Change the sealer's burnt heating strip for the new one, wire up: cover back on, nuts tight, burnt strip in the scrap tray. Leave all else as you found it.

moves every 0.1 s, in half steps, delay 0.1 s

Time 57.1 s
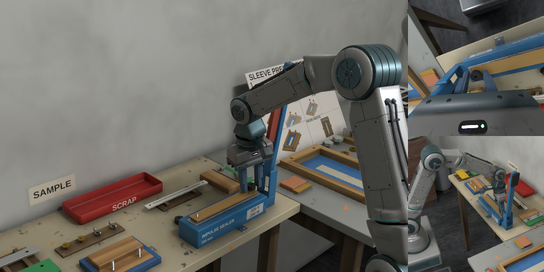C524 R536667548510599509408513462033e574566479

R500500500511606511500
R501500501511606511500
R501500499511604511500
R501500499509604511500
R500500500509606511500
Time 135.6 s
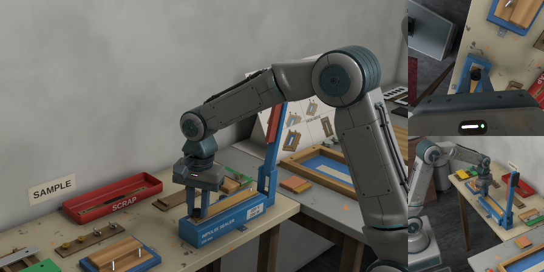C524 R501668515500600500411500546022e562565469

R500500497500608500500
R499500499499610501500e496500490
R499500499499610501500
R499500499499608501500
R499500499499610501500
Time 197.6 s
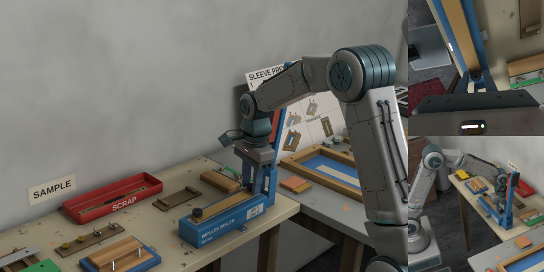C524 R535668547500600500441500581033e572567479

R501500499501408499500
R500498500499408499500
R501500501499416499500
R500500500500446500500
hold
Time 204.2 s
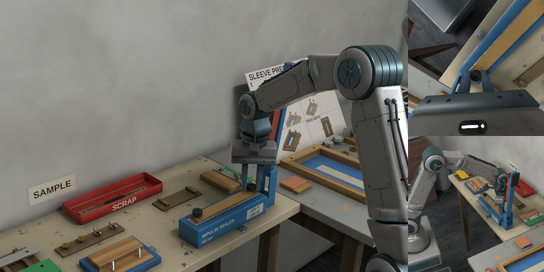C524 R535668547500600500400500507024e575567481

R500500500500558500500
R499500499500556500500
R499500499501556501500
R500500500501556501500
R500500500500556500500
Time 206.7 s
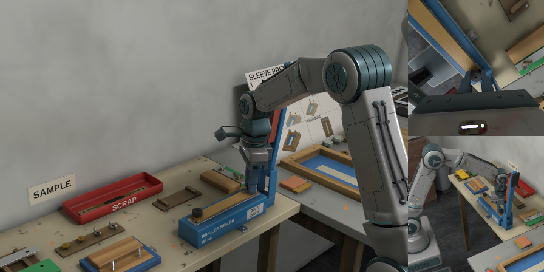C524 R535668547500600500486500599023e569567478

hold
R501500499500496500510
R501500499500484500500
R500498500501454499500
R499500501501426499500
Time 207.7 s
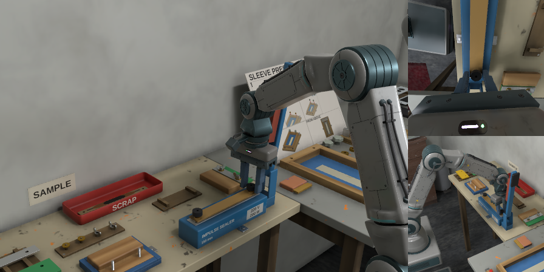C524 R535668547500600500417500556033e573567480

R501500501500416500500
R500500500500448500500
R500500500500480500500
hold
hold
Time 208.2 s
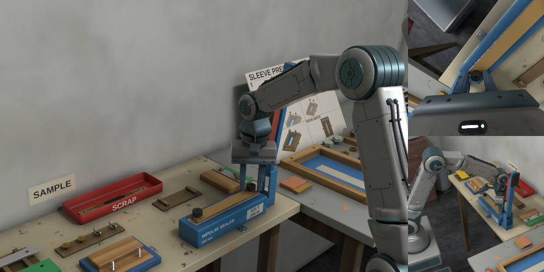C524 R535668547500600500400500501033e577567482

R501500499500502500467
hold
hold
hold
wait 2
R500500500500524500500
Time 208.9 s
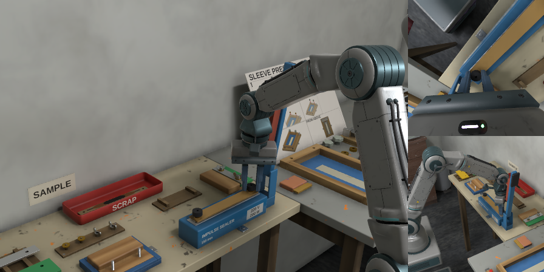C524 R535668547500600500400500501024e577567481

R500498500500546500500
R500498500500558500500
R500500500500560500500
R500500500500558500500
R500500500500556500500
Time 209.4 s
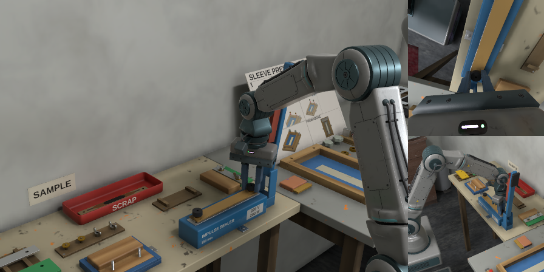C524 R535668547501600500410501543023e574567480

R500500500500556503500
R500500500500554503500
R501500499500536500500
hold
hold
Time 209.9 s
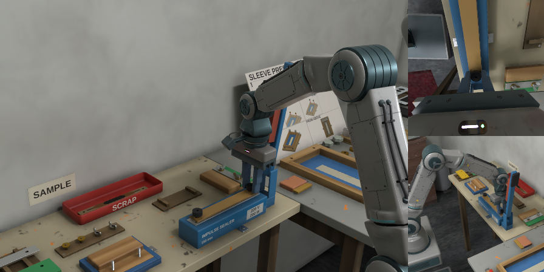C524 R535668547500600500433500574024e573567479

hold
R501500499500524500500
R500500500500544500500
R503500500500534500500
hold
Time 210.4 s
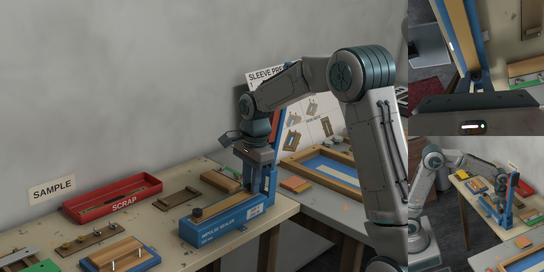C524 R535668547500600500448500586024e572567479

R501500499
hold
R501500499500504500500
R501500499500522500500
R501500499500540500500
R501500499500530500500
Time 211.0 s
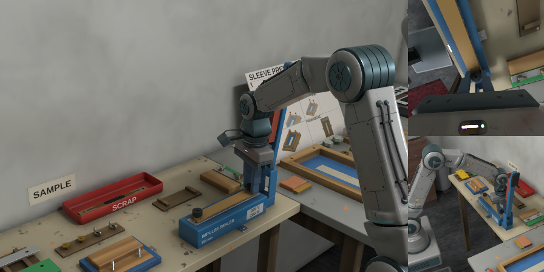C524 R535668547500600500456500590024e571567478

R501500499500512500500
hold
hold
R500500500500520500500
R500500500499538501500
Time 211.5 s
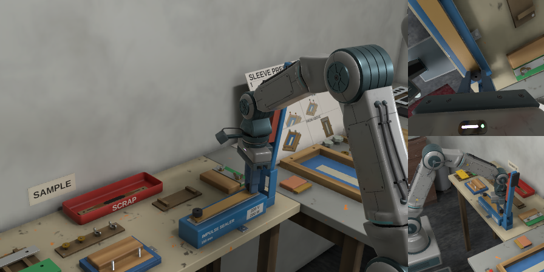C524 R535668547500600500470500595023e570567478

R500500500499530501500
R501500499500516500500
hold
hold
R501500499500496500510
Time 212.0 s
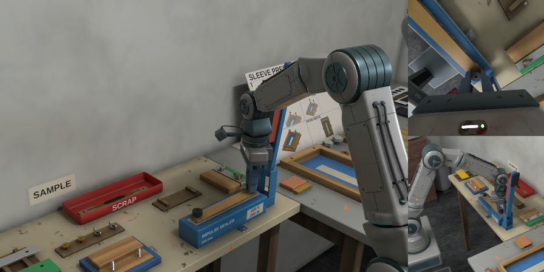C524 R535668547500600500487500599023e569567478

R501500499500484500500
R500498500500454500500
R499500501501426499500
R500500500501412499500
R500500500500408500500
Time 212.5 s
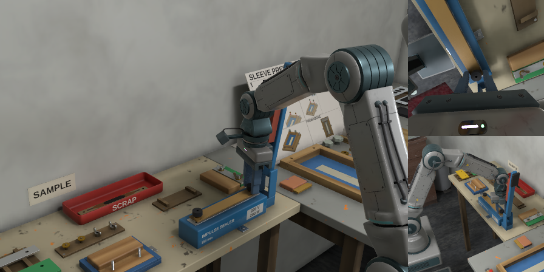C524 R535668547500600500456500590033e571567478

R500500500500408500500e521500513
R501500501500408500500
R500500500500408500500
R500500500500414497500
R500500500500446497500
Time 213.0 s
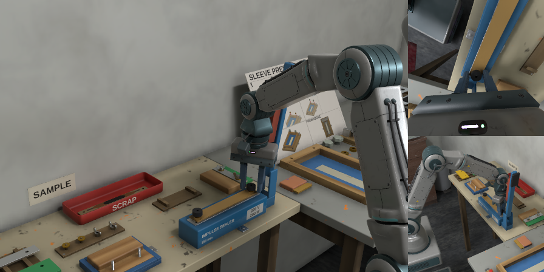C524 R535668547500600500403500525033e576567481

R500498500500482500500
hold
hold
R500500500500500500467
hold
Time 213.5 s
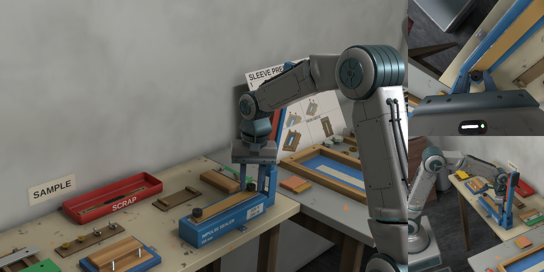C524 R535668547500600500400500502033e576567481

hold
hold
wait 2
R500500500500524500500
R500500500500546500500
R500500500500558500500
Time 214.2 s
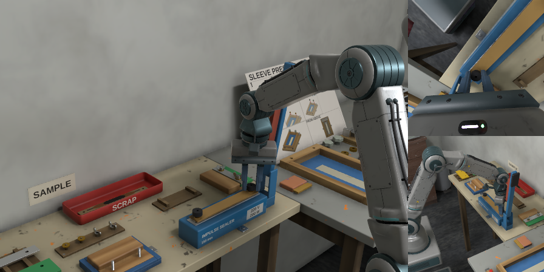C524 R535668547500600500401500512024e576567481

R500500500499560501500
R500500500500558500500
R500500500500556500500
R500500500501556501500
R500500500501554501500
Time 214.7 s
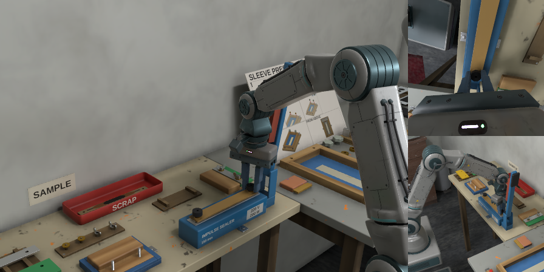C524 R535668547501600500417501556023e573567480

R500500500500536500500
R501500499500516500500
hold
hold
R503500500500524500500
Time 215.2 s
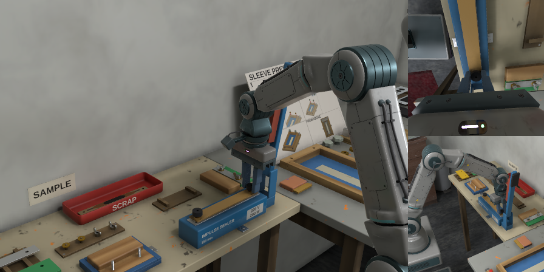C524 R535668547500600500434500575024e572566479

R503500500499542501500
R501500499499534501500
R501500499500514500500
hold
hold
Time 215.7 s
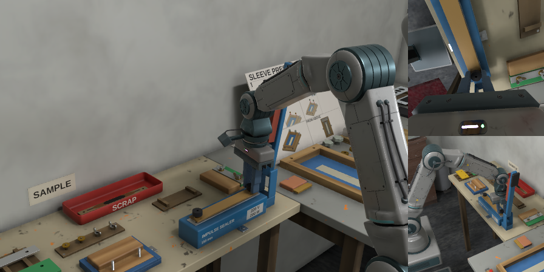C524 R535668547500600500450500587024e571567479

R501500499500522500500
R501500499500542500500
R501500499500532500500
hold
hold
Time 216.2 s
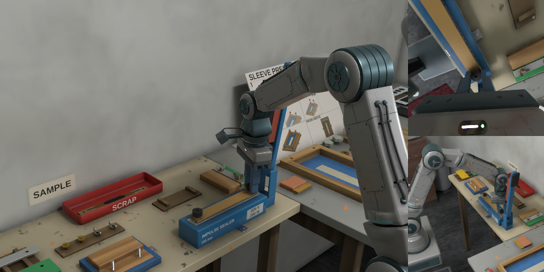C524 R535668547500600500468500595023e570566478

R500500500500522500500
R500500500500540500500
R499500499500530500500
hold
hold
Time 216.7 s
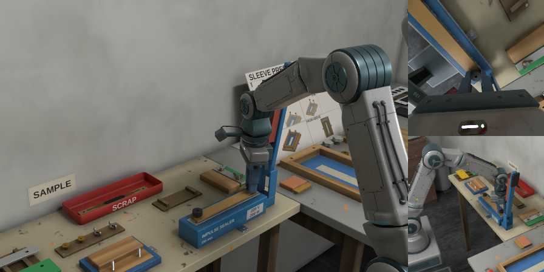C524 R535668547500600500485500599023e569567478

R501500499500498500511
R501500499500486500500
R500500500500456500500
R500500500500426500500
R500500500500412500500
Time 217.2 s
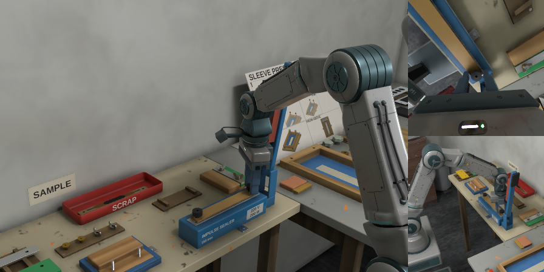C524 R535668547500600500464500593034e571567478

R500500500500408500500e521500513
R500500500500408500500
R501500501500408500500
R500500500501408499500
R500500500501414499500
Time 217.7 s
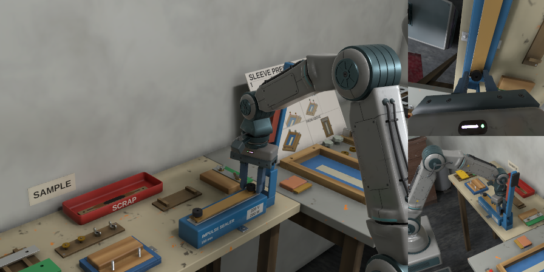C524 R535668547500600500409500541034e575566480

R500500500499446499500
hold
R500500500500498500500
hold
hold
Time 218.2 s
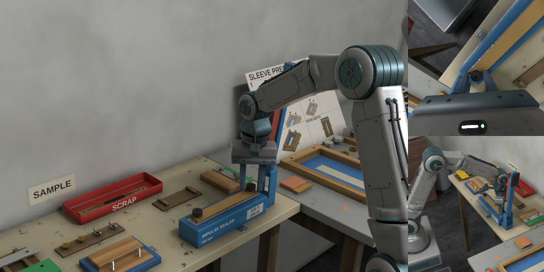C524 R535668547500600500400500501034e576567481

R499500501500500500467
hold
hold
hold
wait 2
R500500500500524500500
